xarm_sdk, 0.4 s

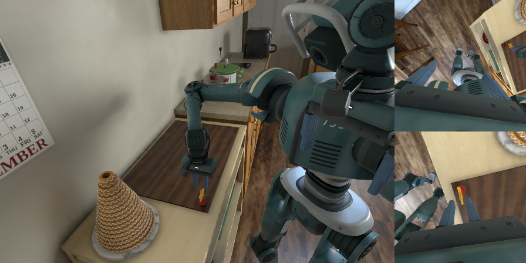R 330 -226 119, -1 0 -100, 70 -72 -1, 26. L 245 154 470, 0 0 -100, 0 -100 0, 110. Base. Camera 552 310 715, -33 -78 -53, -90 43 -7
right.set_servo_cartesian([330.1, -226.3, 119.2, -179.4, 0.4, 44.3])
right.set_gripper_position(200)
left.set_servo_cartesian([244.6, 153.8, 470.4, 179.9, -0.1, 0.1])
left.set_gripper_position(850)
base.move(0.0, 0.0, 0.0)

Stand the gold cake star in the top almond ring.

right.set_servo_cartesian([328.8, -226.8, 79.8, -179.4, 0.4, 44.3])
left.set_servo_cartesian([244.7, 153.7, 470.4, 179.9, -0.1, 0.1])
